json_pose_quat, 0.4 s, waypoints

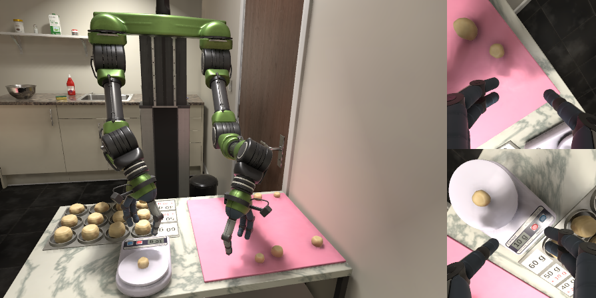R 662 -85 107, -1 0 -100, -70 -71 1, 65, tips 0 -42 146, 12 40 147, -12 41 147. L 749 161 87, 0 0 -100, 71 -70 0, 64, tips 0 41 146, 12 -40 147, -12 -40 147. Base. Camera 1361 -34 563, -92 22 -32, 22 97 4
{"right": {"position": [0.662, -0.085, 0.107], "rotation": [0.002, 0.925, -0.380, -0.004], "gripper": 0.065, "thumb": [0.000, -0.042, 0.146], "index": [0.012, 0.040, 0.147], "middle": [-0.012, 0.041, 0.147]}, "left": {"position": [0.749, 0.161, 0.087], "rotation": [0.001, -0.922, -0.387, 0.001], "gripper": 0.064, "thumb": [0.000, 0.041, 0.146], "index": [0.012, -0.040, 0.147], "middle": [-0.012, -0.040, 0.147]}, "base": [0.000, 0.000, 0.000]}

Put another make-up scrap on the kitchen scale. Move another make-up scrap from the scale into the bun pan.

{"right": {"position": [0.754, -0.081, 0.101], "rotation": [0.000, 0.925, -0.380, 0.001], "thumb": [0.000, -0.041, 0.146], "index": [0.012, 0.041, 0.147], "middle": [-0.012, 0.040, 0.147]}, "left": {"position": [0.747, 0.233, 0.065], "rotation": [0.000, -0.924, -0.383, 0.001]}}
